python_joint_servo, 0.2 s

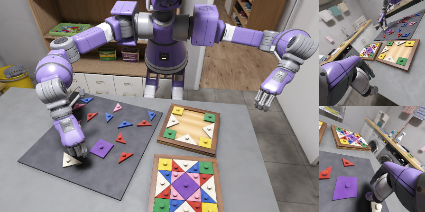R joints 113 44 -80 69 93 -56 -16, 670 -220 65, 1 0 -100, 79 61 1, 14, tips 15 26 124, 16 67 126, 6 44 74, -10 40 66. L joints 31 82 20 102 104 -78 -29, 446 404 151, 0 0 -100, -76 65 0, 25, tips 15 -27 124, 21 -67 125, 4 -67 125, -12 -67 122. Torso joints 365. Base. Camera 1040 86 638, -74 -8 -67, -11 99 1
right.servo_j([1.981, 0.767, -1.397, 1.202, 1.623, -0.979, -0.283])
right.gripper.move(0.014)
right.move_thumb(0.015, 0.026, 0.124)
right.move_index(0.016, 0.067, 0.126)
right.move_middle(0.006, 0.044, 0.074)
right.move_ring(-0.010, 0.040, 0.066)
left.servo_j([0.547, 1.428, 0.345, 1.788, 1.815, -1.370, -0.501])
left.gripper.move(0.025)
left.move_thumb(0.015, -0.027, 0.124)
left.move_index(0.021, -0.067, 0.125)
left.move_middle(0.004, -0.067, 0.125)
left.move_ring(-0.012, -0.067, 0.122)
torso.move(0.365)
base.move(0.000, 0.000, 0.000)

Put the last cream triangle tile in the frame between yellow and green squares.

right.servo_j([1.964, 0.747, -1.352, 1.044, 1.684, -1.023, -0.457])
right.gripper.move(0.015)
right.move_index(0.015, 0.068, 0.126)
right.move_middle(0.006, 0.044, 0.075)
left.move_middle(0.004, -0.066, 0.125)
